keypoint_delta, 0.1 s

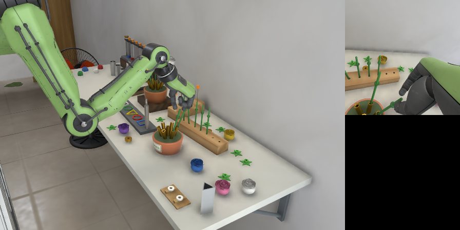R 33 443 949, -13 96 25, 99 13 1, 5, tips 15 33 124, 15 62 126, 7 44 73, -10 40 66. Base. Camera 1492, 1 45 89, 100 -2 0

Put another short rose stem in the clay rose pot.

R518473509495502490504503492t500497501i499502500m499500501r500500501
